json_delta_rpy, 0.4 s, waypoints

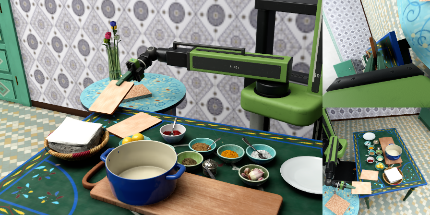R 443 -592 96, 93 1 -36, -36 -1 -93, 9. Camera 1572 763 800, -65 -63 -43, -67 74 -5

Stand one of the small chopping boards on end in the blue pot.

{"arm": {"position": {"x": -0.4, "y": -0.4, "z": 98.9}, "grip": 0.00}}
